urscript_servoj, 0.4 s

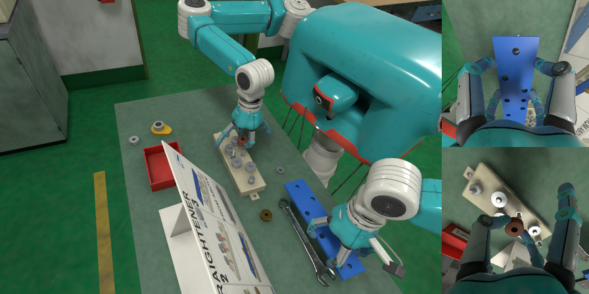R joints 88 42 -76 118 91 -86 19, 357 -89 96, 0 -1 -100, 25 97 -1, 25, tips 0 -19 123, 83 0 118, 0 20 122, -83 0 118. L joints 82 74 -73 123 -84 83 98, 391 266 118, 0 -1 -100, 85 52 0, 72, tips 0 43 123, 42 0 123, 0 -43 123, -42 0 123. Torso joints 383. Base. Camera 724 286 640, -40 -53 -75, -83 56 5
servoj([1.5425, 0.7288, -1.3309, 2.0660, 1.5874, -1.4927, 0.3247]) # right
rq_move(203) # right
set_thumb([0.000, -0.019, 0.123]) # right
set_index([0.083, 0.000, 0.118]) # right
set_middle([0.000, 0.020, 0.122]) # right
set_ring([-0.083, 0.000, 0.118]) # right
servoj([1.4269, 1.2903, -1.2794, 2.1454, -1.4667, 1.4529, 1.7023]) # left
rq_move(109) # left
set_thumb([0.000, 0.043, 0.123]) # left
set_index([0.042, 0.000, 0.123]) # left
set_middle([0.000, -0.043, 0.123]) # left
set_ring([-0.042, 0.000, 0.123]) # left
set_torso([0.383])
set_base([0.000, 0.000, 0.0000])

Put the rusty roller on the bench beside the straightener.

servoj([1.4740, 1.0147, -1.2876, 2.2152, 1.6175, -1.4931, 0.1819]) # right
rq_move(233) # right
set_thumb([0.000, -0.005, 0.116]) # right
set_index([0.076, 0.000, 0.122]) # right
set_middle([0.000, 0.000, 0.112]) # right
set_ring([-0.076, 0.000, 0.122]) # right
servoj([1.4267, 1.2927, -1.2773, 2.1459, -1.4629, 1.4514, 1.7003]) # left
rq_move(139) # left
set_thumb([0.000, 0.011, 0.112]) # left
set_index([-0.007, -0.003, 0.098]) # left
set_middle([-0.001, 0.007, 0.098]) # left
set_ring([0.008, -0.003, 0.097]) # left
set_base([0.000, 0.000, 0.0003])
